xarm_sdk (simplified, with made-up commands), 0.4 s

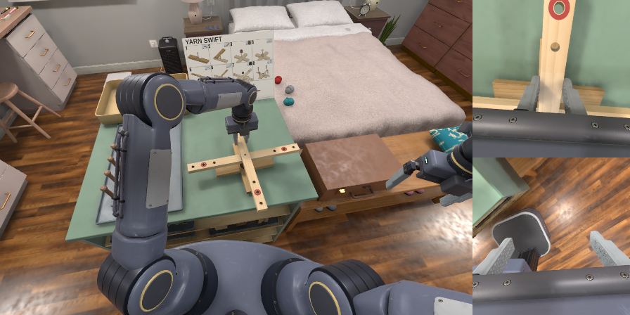R 287 -420 253, 0 0 -100, -30 -95 0, 110. L 548 28 94, 0 1 -100, 31 -95 -1, 31. Base. Camera 45 5 693, 57 5 -82, 8 -100 0
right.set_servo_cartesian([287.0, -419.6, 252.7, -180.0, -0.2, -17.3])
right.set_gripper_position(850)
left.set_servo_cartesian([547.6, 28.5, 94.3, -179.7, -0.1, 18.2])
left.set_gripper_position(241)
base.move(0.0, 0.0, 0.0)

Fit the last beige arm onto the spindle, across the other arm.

right.set_servo_cartesian([287.1, -419.7, 252.6, -180.0, -0.2, -17.3])
left.set_servo_cartesian([547.1, 28.5, 87.2, -179.7, 0.1, 18.2])
left.set_gripper_position(0)
base.move(-0.2, 0.1, 0.0)
